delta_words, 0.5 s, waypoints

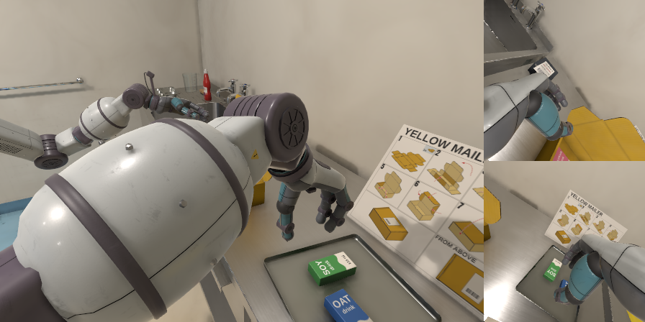R 116 339 392, -3 100 3, 90 1 43, 62, tips 21 17 153, 30 99 155, 5 100 154. L -166 321 998, 80 25 -55, -46 -33 -82, 40, tips 21 -28 153, 30 -88 154, 5 -88 155. Base. Camera 523, -1 46 89, 100 2 0

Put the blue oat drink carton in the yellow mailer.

R right 88 up 1 near 88 tipnear 2 ccw 1 tipright 1 open 1t500500500i500500500m500501500 L right 0 open 1t500500500i500500500 B500500500
